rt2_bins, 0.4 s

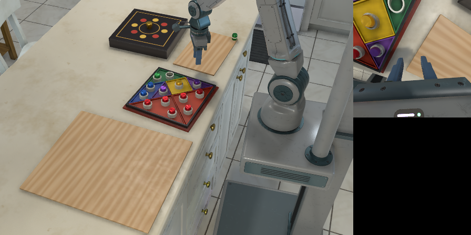R 412 -196 78, 1 0 -100, 39 -92 0, 37. Base. Camera 142 1175 1096, 18 -70 -69, -97 -25 0

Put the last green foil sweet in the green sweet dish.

0 95 47 128 128 129 124 169 128 128 128
